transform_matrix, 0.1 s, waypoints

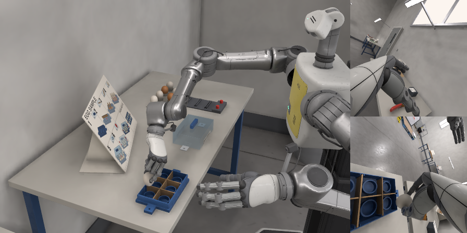R 648 237 111, 38 22 -90, -47 88 2, 21, tips 14 25 134, 16 75 135, 7 49 68, -11 46 60. L 430 578 373, 89 -37 -26, -44 -86 -27, 104, tips 9 10 133, 25 -112 135, 7 -113 135, -11 -113 131. Base. Camera 460 1280 936, 8 -87 -48, -100 -10 1
right matrix: -0.798 -0.466 0.383 0.648 -0.412 0.885 0.218 0.237 -0.441 0.016 -0.898 0.111; gripper: 0.021; thumb: 0.014 0.025 0.134; index: 0.016 0.075 0.135; middle: 0.007 0.049 0.068; ring: -0.011 0.046 0.060
left matrix: 0.127 -0.435 0.891 0.430 -0.355 -0.859 -0.369 0.578 0.926 -0.269 -0.264 0.373; gripper: 0.104; thumb: 0.009 0.010 0.133; index: 0.025 -0.112 0.135; middle: 0.007 -0.113 0.135; ring: -0.011 -0.113 0.131
base: 0.000 0.000 0.000

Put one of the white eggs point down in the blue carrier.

right matrix: -0.798 -0.466 0.383 0.648 -0.412 0.885 0.218 0.236 -0.440 0.016 -0.898 0.097; gripper: 0.005; thumb: 0.013 0.039 0.131; index: 0.018 0.062 0.132; middle: 0.007 0.048 0.068; ring: -0.011 0.045 0.061
base: 0.000 0.001 0.000
